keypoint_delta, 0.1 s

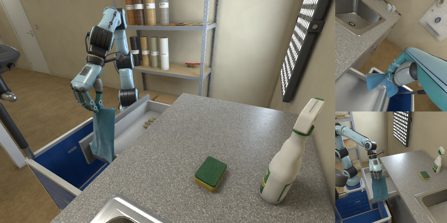R -293 314 558, 0 100 0, -47 0 -88, 0, tips 20 48 148, 25 63 150, 4 57 149, -15 57 145, -33 60 130. Camera 594, -2 52 85, 100 4 0

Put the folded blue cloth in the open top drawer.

R521519538500500500500500500t503537481i497477490m502489494r500500500l500500500
